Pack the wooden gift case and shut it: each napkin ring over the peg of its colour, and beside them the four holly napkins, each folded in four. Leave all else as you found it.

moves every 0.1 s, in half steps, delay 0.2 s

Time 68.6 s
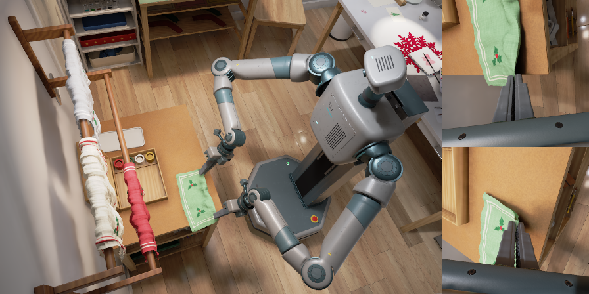C562 R523851402453584473580553528004e542786503 L540851351447584493580553527002e620780284

R542514515 L544514515
R544512515 L542514515e508512501
R538510514 L540512515
R537510512 L537510512
R527508511 L529508509
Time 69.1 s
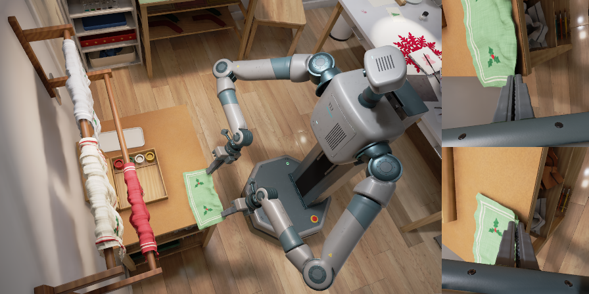C562 R532854405453584473580553527004e544790505 L549854354447584493580553527002e623784284

R519506507 L519504507
R512502504
hold
hold
hold
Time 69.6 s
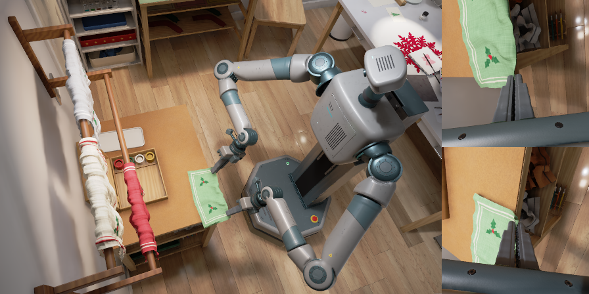C562 R536856406453584473580553527004e546792506 L554856356447584493580553528002e624785284

hold
hold
R500500500 L500500502
R500500502
R500500502 L500500502
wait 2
R502498500500500500526 L502498502500500500528
hold
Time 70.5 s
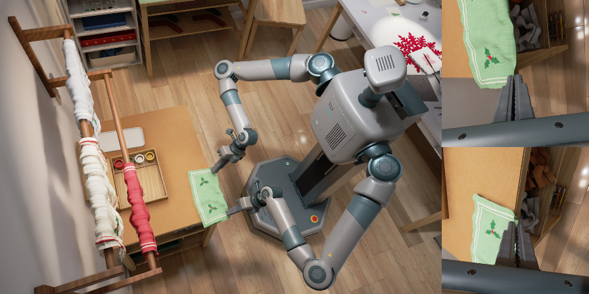C562 R536856406453584473580553528004e546792506 L553856356447584493580553528002e624786284

hold
L500498500
hold
R504494503 L504494501
R507488505 L510486502
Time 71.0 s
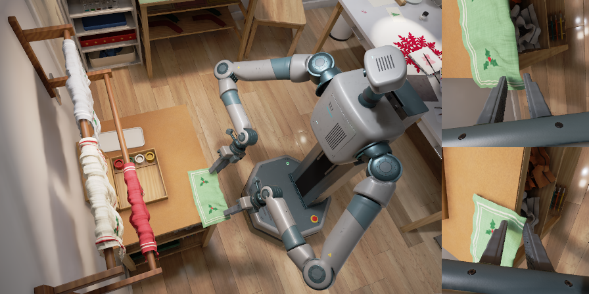C562 R536856406454584473580553528030e546792506 L553856356447584493580553528030e623786284

R513476508500500500503 L516474503
R520464511 L522464502500500500503
R524456514 L528456503
R526454514500500500505 L530454503
R524456514 L526456500504496499500
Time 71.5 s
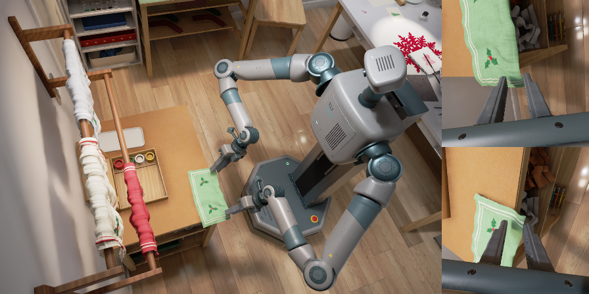C562 R539851408454584473580553528030e545790507 L556851356447584494580553528033e624784283

R520462511500500500506 L521462497509490495504
R514472511 L512472490518484491500
R511482508 L505480485524478488500
R507488505 L499486480529476487500
R506492501500500500503 L498486477531472487503
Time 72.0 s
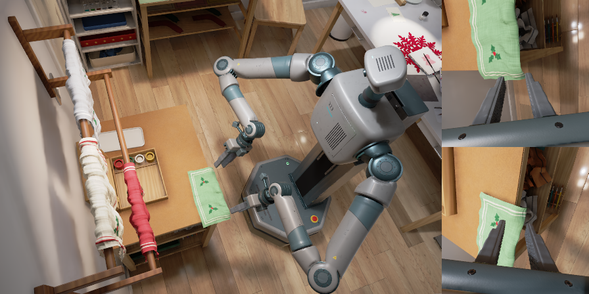C562 R542845410454584473580553528037e544788508 L560845356450586496580548536037e627780280

R504492501 L496486477531472485500e529478474
R506492501 L496488477531472485500e528478476
R506492503 L493488479533472485500
R506492503500500500504 L495488479533472485504
L495488479533472485500
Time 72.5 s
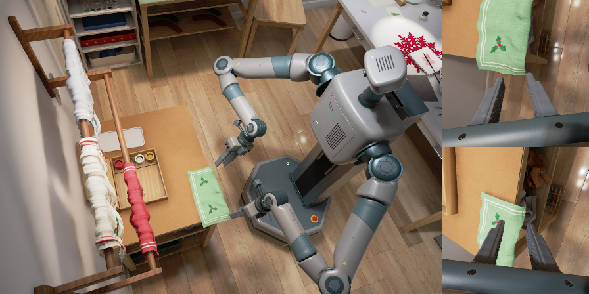C562 R543843411454585473580553528040e544787508 L559842351459591507575529560040e633776275

R504494503 L495486479531472485500
R504494503 L493486479531472485500
R505492505500500500504 L493486479531472487504
R506492503 L491486478531472487500
R506492503 L493486479531472485500
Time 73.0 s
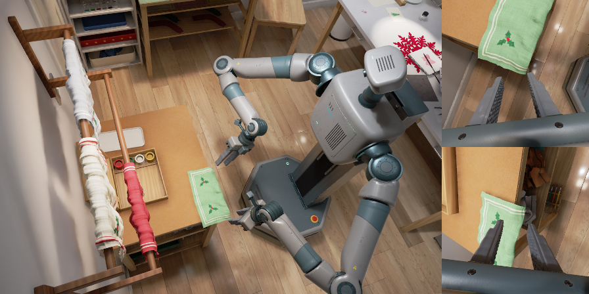C562 R544842411454585473580553528048e544787508 L557840346467592522561503579048e640774271

R504492503 L493486481533472485500
R504494503500500502503 L493488483533474485503
R504494503 L492496485533476485500
L490502488535478486500
R504496503500500500500 L489512492535480484500
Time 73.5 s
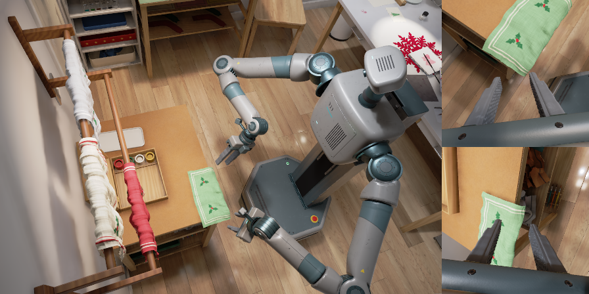C562 R545841411453584473580553528051e544787508 L556838341472588537543477587051e645774269

R504496503500500500503 L487518494537480484503
L486520498537482484500
R502496502 L486520498539482484500
L486520498539482486500
R502496502 L487522496539482486500
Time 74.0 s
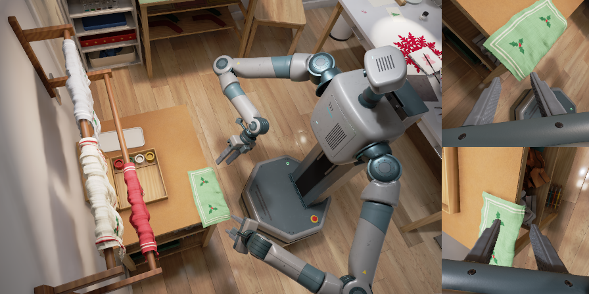C562 R545840411453584473580553528054e544787508 L553841340475580554528452583054e648779270

L487520496537484486500
R502496502500500500503 L484520497537484484503
L484518497537484484500
R502498502 L487520496539482484500
R504498503 L485518495539482484500
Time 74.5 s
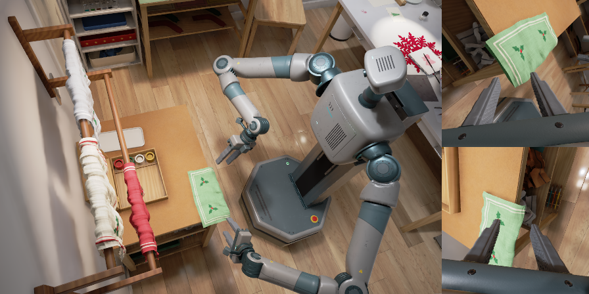C562 R545840412453584473580553528057e543786508 L550845339476565572512428569057e648787273

R504498503500500500503 L485520495539482484503
L485518495537484486500
R502496500 L485518495535484486500
Re496492499 L488512496528486488500
R502496500 L492510497520490491500
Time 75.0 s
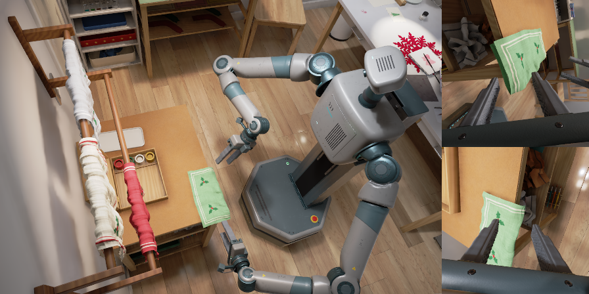C562 R545840412454584473580553528060e543786508 L546850338473546585495411546060e647797279

L496504499511494496500
hold
hold
hold
L499502504502500500504
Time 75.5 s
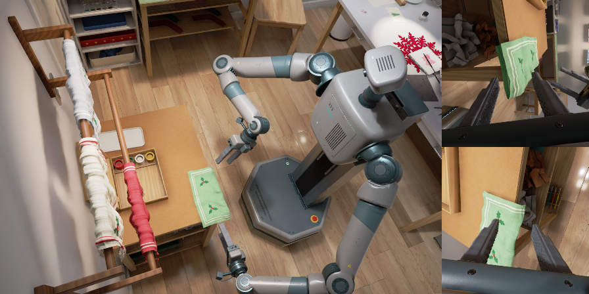C562 R545839412454584473580553528060e543786507 L545852337470537588488407535060e646800281

L498506510506500503516
L495516519513500504500
L493522529519500507504
L490524535519500505500
L490520537517500505500
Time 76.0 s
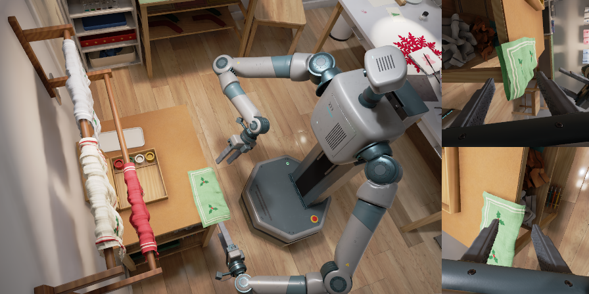C562 R545839412454584473580553528060e543785507 L544854339469531590490405529080e644804285

L488512537512500504500
L490508539508500503500
L490504539
L490502535504500503500
L493502529
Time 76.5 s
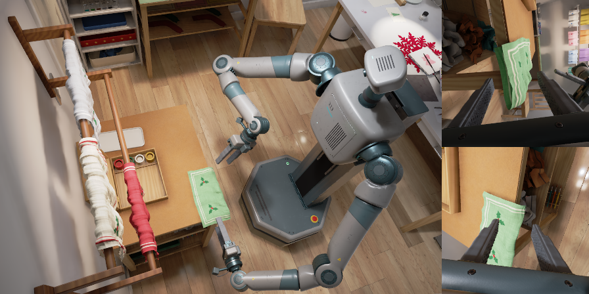C562 R545839412454584473580553528060e543785507 L541857348469522593493402520080e641810291

L494500521
hold
L499498506
hold
L502498502500500500492
